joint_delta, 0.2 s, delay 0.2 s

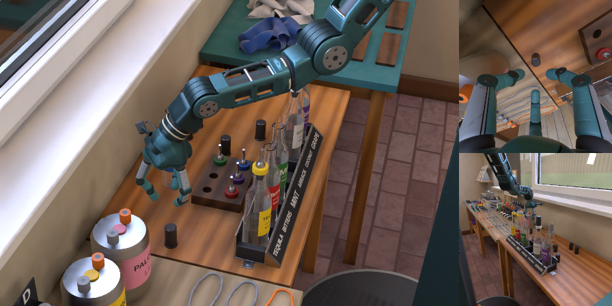R joints -48 30 53 -9 -44 -167, 439 384 151, 0 0 -100, -78 -63 0, 42, tips 0 -30 153, 26 15 152, -25 15 153. Torso joints 812. Base. Camera -208 1405 1174, 36 -71 -60, -88 -46 3

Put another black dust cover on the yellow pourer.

R500495518501489499501t500500500i500500501m500500500 T487 B500500500
